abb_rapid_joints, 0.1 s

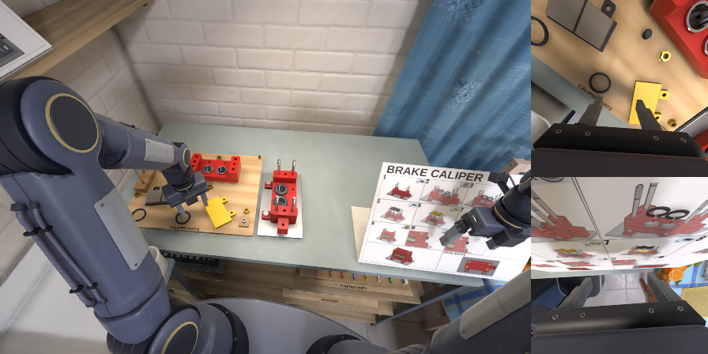R joints -23 20 -61 101 2 56 -42, 382 -419 962, 0 0 -100, 12 -99 0, 100. L joints -12 21 -31 116 -12 40 36, 383 308 885, 1 -1 -100, 69 -72 1, 60. Torso joints 492. Base. Head 12 50. Camera 47 15 1501, 62 13 -77, 20 -98 0
T_ROB_R: MoveAbsJ [-23.3,20.2,-61.4,101.4,1.5,56.5,-42.4], vmax, fine, tool0;
T_ROB_R: g_MoveTo 99.9;
T_ROB_L: MoveAbsJ [-12.2,21.5,-31.3,116.1,-12.1,39.8,35.8], vmax, fine, tool0;
T_ROB_L: g_MoveTo 59.6;
Set_torso [492.3];
Set_base [0.0,0.0,0.0];
Set_head [11.6,50.3];

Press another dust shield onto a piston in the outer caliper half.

T_ROB_R: MoveAbsJ [-23.2,20.3,-61.4,101.4,1.6,56.4,-42.4], vmax, fine, tool0;
T_ROB_L: MoveAbsJ [-6.9,20.8,-33.0,115.9,-11.5,38.5,32.1], vmax, fine, tool0;
